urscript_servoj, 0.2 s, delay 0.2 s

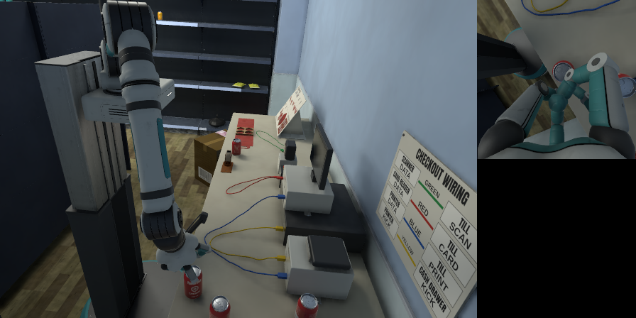R joints 61 66 87 20 48 10, 350 -385 135, 7 40 -92, 6 -92 -39, 36, tips 0 17 121, 19 -10 106, 23 31 147, 14 -17 88, -37 -12 146. Torso joints 981. Base. Camera 511 -938 760, -5 88 -46, 99 9 5
servoj([1.0574, 1.1446, 1.5271, 0.3492, 0.8302, 0.1826])
rq_move(197)
set_thumb([0.000, 0.017, 0.121])
set_index([0.019, -0.010, 0.106])
set_middle([0.023, 0.031, 0.147])
set_ring([0.014, -0.017, 0.088])
set_little([-0.037, -0.012, 0.146])
set_torso([0.981])
set_base([0.000, 0.000, 0.0000])

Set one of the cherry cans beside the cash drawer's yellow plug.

servoj([1.1330, 1.2512, 1.3716, 0.4694, 1.0489, -0.1214])
rq_move(195)
set_thumb([0.000, 0.019, 0.118])
set_index([0.019, -0.010, 0.105])
set_ring([0.013, -0.017, 0.093])
set_base([0.000, 0.000, -0.0003])
